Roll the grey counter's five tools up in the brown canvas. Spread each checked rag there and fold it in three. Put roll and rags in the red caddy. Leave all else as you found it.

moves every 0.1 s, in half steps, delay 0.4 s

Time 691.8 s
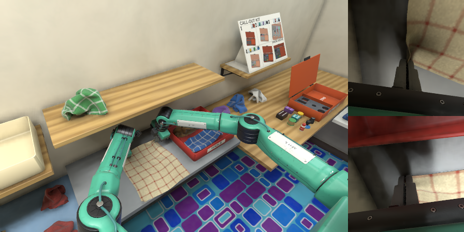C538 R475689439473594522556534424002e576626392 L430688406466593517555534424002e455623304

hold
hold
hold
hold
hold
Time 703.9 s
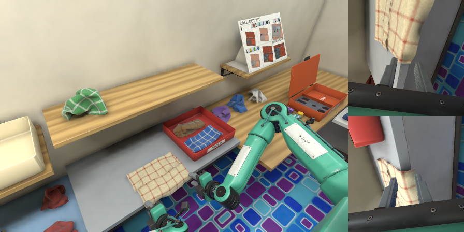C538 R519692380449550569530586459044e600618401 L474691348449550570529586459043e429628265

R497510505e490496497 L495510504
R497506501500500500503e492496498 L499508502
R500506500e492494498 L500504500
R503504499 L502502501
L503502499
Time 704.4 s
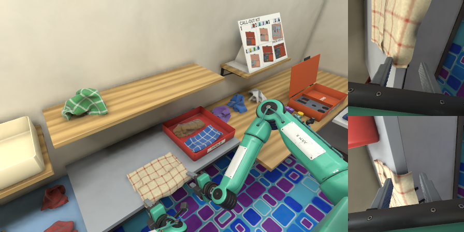C538 R517695382449550570529587460050e597615400 L473694350449550570529587460051e430629266

R501500498 L501502498
R499500502 L499502502
R495498504 L497502505
R494498508 L494502508
R495498509 L494502508
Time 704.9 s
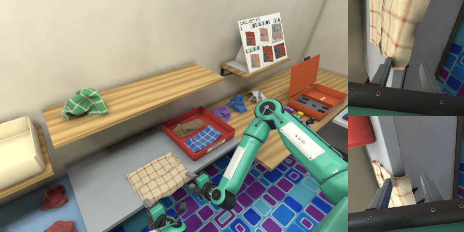C538 R517697383449550570529587460053e595614400 L472696350449549570529587460051e430630266

R495498509 L494502508
R496498507 L494502506
R498498504 L497502505
L499502502
hold
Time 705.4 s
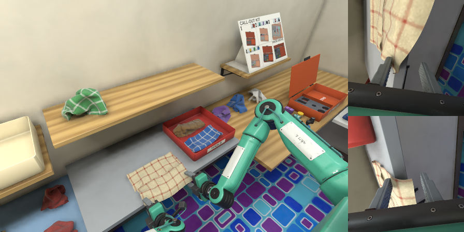C538 R516697384449550570529587460053e595614400 L471696352448549570529587460051e430630266

hold
hold
hold
hold
hold
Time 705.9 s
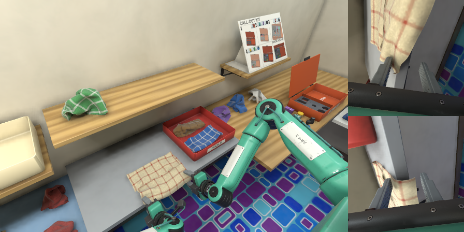C538 R515697385449550570529587460053e595614400 L471696353448549570529587460051e430630266

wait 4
R505498496
R506496492
R507496490
R508498489
R507500490
R506500492
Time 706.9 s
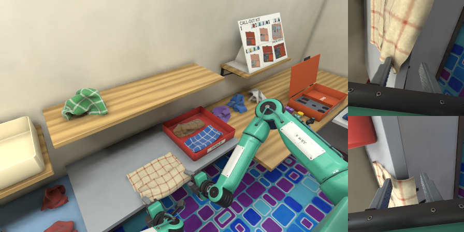C538 R515697385449550570529587460053e595614400 L471696353448549570529587460051e430630266

hold
hold
R501500498
hold
hold
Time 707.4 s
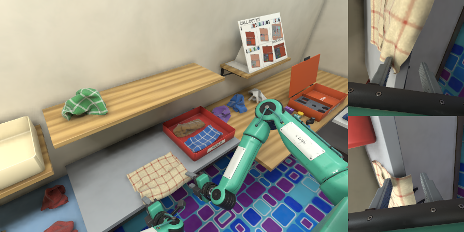C538 R517697382449550570529587460053e595615400 L471696353449549570529587460051e430630266

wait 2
R500502500
hold
R501502498e491498495
R503502499
R503504499
R501498498 L500498500500500500500
R501498498498500499497
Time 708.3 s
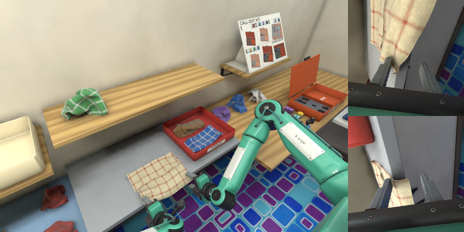C538 R517698382449550570529587460053e595615400 L471696353448549570529587460051e430630266

L501500498
hold
hold
hold
hold
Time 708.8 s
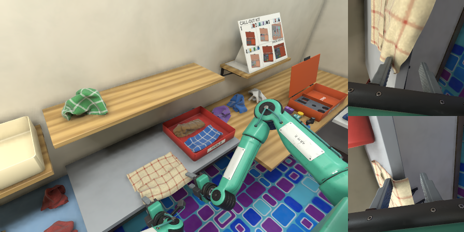C538 R517697382449550570529587460051e595614399 L470696353448549571529587461051e430630266

R503502499
R499502502
R497502505
R496502507
R495502509
R494502511
R494502511
R495502509
R496502507
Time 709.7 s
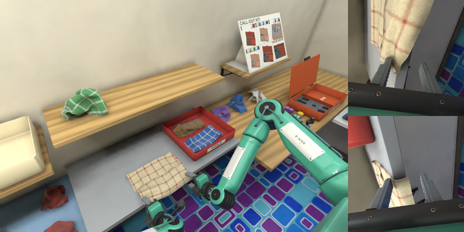C538 R516697383448549570529587460052e595614399 L470696353448549570529587460051e430630266

hold
R502502501499502497500
R502502501
hold
hold
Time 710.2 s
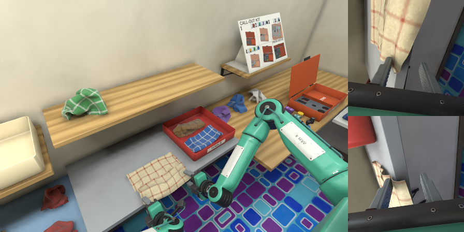C538 R514697386448549570529587460052e595614400 L470696353448549570529587460051e430630266

R503496499 L502496501498500499500
R503490499497498501491 L499492502496500498492
R503486499 L499488502
R503484499500500500484 L503486499500500500488
R502486496 L502486496
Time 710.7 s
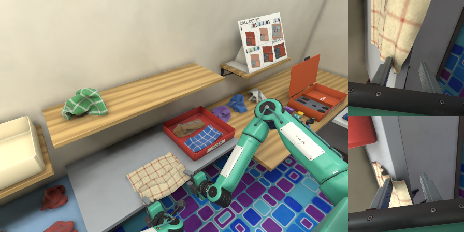C538 R515697386449550570530587460051e595614399 L470695353449549570529587460051e430630266

R502486496 L502486496
R504486497 L502486496500500500497
R503486499 L503486499
R502488496 L504486497
R503488495500500500497 L505488496
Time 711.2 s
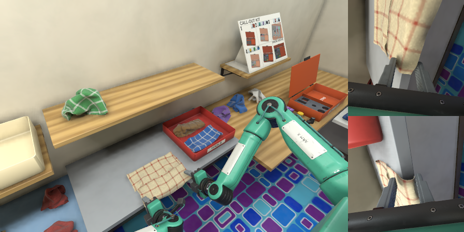C538 R515694385449550570530586459035e596612400 L470693353449550570529587459036e429628265

R505488496500500500497 L505488496
R505488496500500500496 L505488496500500500496
R505490496 L505488496
R502490496500500500494e500490500 L502490496500500500494
R500494500e498492499 L500496500
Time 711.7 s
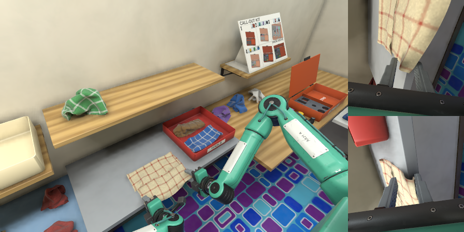C538 R515691385449550570530586459032e597610400 L471690352449550570529586459033e429626265

R499500502500500500494 L499500502500500500494
R502502501 L500502500
R503502499 L503502499
L504502497
R501500498
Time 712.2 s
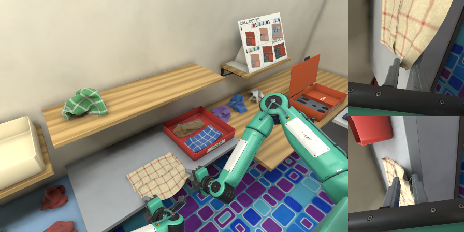C538 R515689384449551569530586459016e598608399 L471688352449550570530586459016e429625264

hold
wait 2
R503500495500500500494 L502500496502498501493
R504500493502500501484 L503502495502498501484
R506502494 L505504496500500500500
R505504496 L505504496
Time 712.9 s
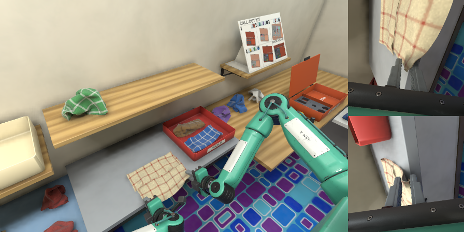C538 R515690385449551569530586459016e597608400 L471688352449550570530586459017e429626264

hold
hold
hold
hold
hold
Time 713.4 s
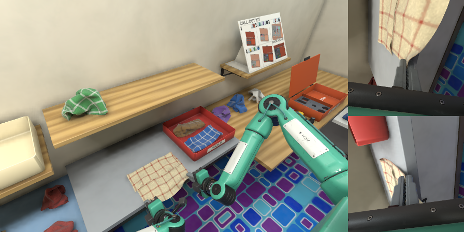C538 R516691384449550570530587460002e597609400 L472689351449550570530587460002e429627264

hold
R501496498498500499500 L500496500498500499500
R501490503495502497500 L499492502495500497500
R499484506493502496500 L495486504492500494500e497476496
R494478511489500492500 L493478510489500492500
R492474516483500489500 L490472515484500487500
R489472521480500487500 L485470519479500484500
R486470527477500483500 L482468525477502483500
R483470527475500482500e519454490 L482470526476500481500
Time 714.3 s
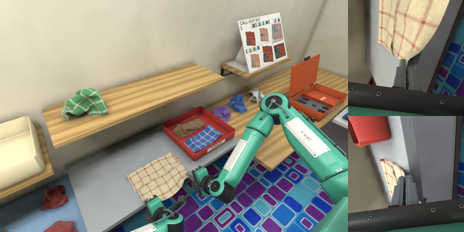C538 R516689384450553568531585457002e598607400 L471688352450553568532585457002e429624264

R482474529474500482500 L481474528475500480500e508460506
R481478528474498482500 L481478528474500482500e508462511
R482484529474498482500 L481482528475500482500e509472516
R482494529474500482500 L481492528476500481500
R480498530475500482500 L478500529475500480500
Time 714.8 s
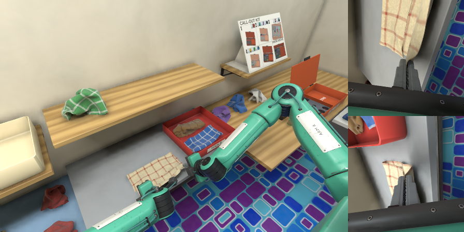C538 R512682391459572556542570442002e605596398 L466681358459572556543569442002e429614262

R481506528475500482500 L479508527475500482500
R483514527475500482500 L482512526477500483500
R486516522477500483500 L486516522479500484500
R490516519481500485500 L489516517481500485500
R490514515481500488500 L491516513482500486500
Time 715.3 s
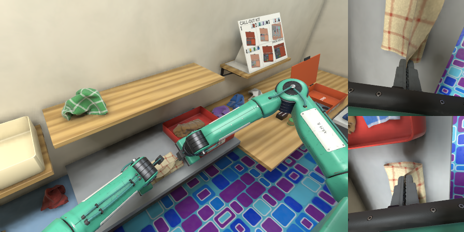C538 R506679399473589536552545428002e604592397 L460678366474590535553544427002e431607267

R492516511481500488500 L492514511482500486500
R493516510482500486500 L494514511482500486500
R495514509484500487500 L494512511483500489500e519516537
R496510507483500489500 L495510509483500489500e521514538
R496506507481500488500 L495508504481500488500e522514536
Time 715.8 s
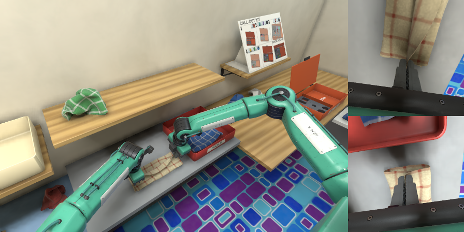C538 R501683406488598516557520421002e597600397 L455683372489598516558520421002e435611275

R497506505484500487500 L495506504483500489500
R498506504488500489500 L498504504487500491500
R500502500492500494500 L500502500492500494500
R501498498495500497500 L501500498
hold
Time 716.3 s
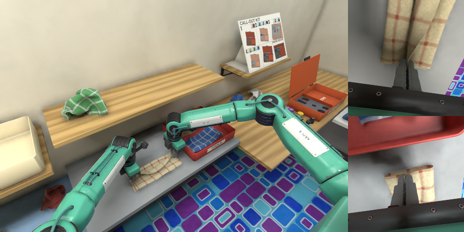C538 R499687409500600498559499419002e589607396 L453686375501600499559498419002e439615284

hold
L500498500498500499500
hold
hold
R503498499
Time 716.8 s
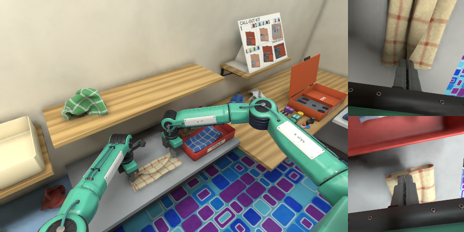C538 R499688409506599491558489420002e585611395 L453687376506599492559490420002e441617288

hold
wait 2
R503498499498500499500 L502496496498500499500
R503498499494500494500 L502496496495500497500
R503498499490500493500 L501496498492500494500
R503496499487498491500 L502494496485500490500
